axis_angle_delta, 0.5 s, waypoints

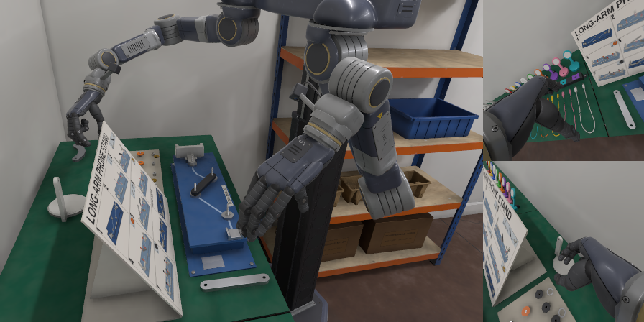R 526 -208 185, -15 39 -91, 94 33 -1, 29, tips 15 25 124, 24 68 125, 6 69 125, -10 40 66, -21 39 59. L 337 397 279, 0 0 -100, -100 0 0, 96, tips 15 12 123, 21 -106 124, 4 -106 125, -13 -107 122, -28 -104 102. Base. Camera 627 754 613, -46 -75 -47, -87 49 6

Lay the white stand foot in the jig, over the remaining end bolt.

right position: 10.4 5.8 -3.6; rotation: 0.21 -0.01 -0.98 35.1; gripper: 2.8; thumb: 0.0 0.1 -0.1; index: 0.0 0.1 0.0; middle: 0.0 0.0 0.0; ring: 0.0 0.0 0.0; little: 0.0 0.0 0.0
left position: 0.0 0.1 0.0; rotation: -0.42 0.90 0.09 0.1
base: 0.0 0.0 0.0
